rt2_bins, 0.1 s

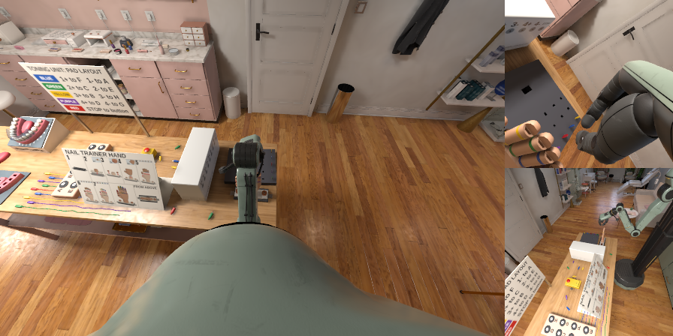R 568 -63 1118, 12 -28 -95, 99 8 10, 0, tips 20 44 147, 22 69 148, 8 52 89, -14 48 79. Base. Head -6 55. Camera 102 -8 1722, 57 -6 -82, -10 -99 0

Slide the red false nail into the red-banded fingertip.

0 134 121 123 125 126 141 254 128 131 127 129 126 127 128 128 127 128 128 127 128 128 128 128 128
